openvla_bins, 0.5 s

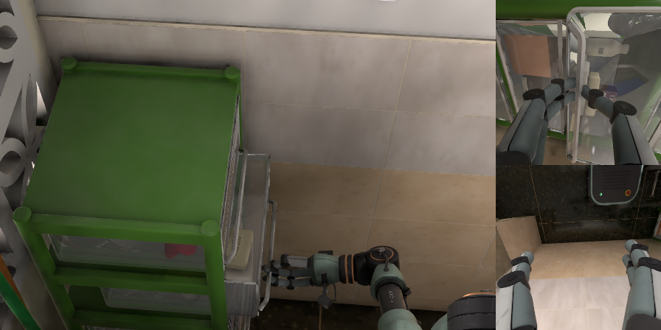R 892 139 1203, 1 59 81, -100 -7 6, 126, tips 0 -75 146, 12 74 147, -12 74 147. L 47 224 1637, -98 5 20, -19 -59 -79, 2, tips 0 10 145, 12 -9 146, -12 -9 146. Camera 1476, -1 -59 -81

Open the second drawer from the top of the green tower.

128 128 128 128 128 128 255 128 128 128 128 128 128 128 128 128 210 133 123 128 117 106 0 128 128 128 128 128 128 128 128 128
